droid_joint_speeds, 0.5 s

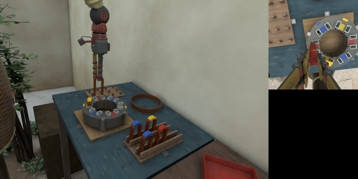R joints -3 20 42 91 1 27 8, 556 31 207, 0 1 -100, -9 -100 -1, 17. Torso joints 424. Base. Camera 245 -685 509, 55 72 -42, 82 -56 10

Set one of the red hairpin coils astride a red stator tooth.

[0.03, 0.00, 0.00, 0.00, -0.01, -0.01, -0.17, 0.94, 0.000, 0.000, 0.000, 0.000]
